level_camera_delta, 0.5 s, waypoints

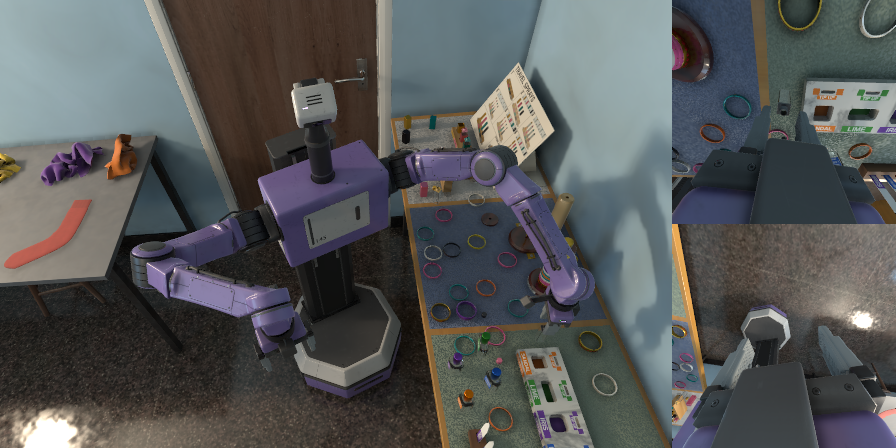R -187 949 421, 0 100 0, -91 0 -42, 94. L 482 1164 575, 0 100 0, -14 0 -99, 37. Base. Camera 1263, -7 77 64, 100 9 0

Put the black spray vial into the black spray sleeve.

R500500500 L501533502 B500500500
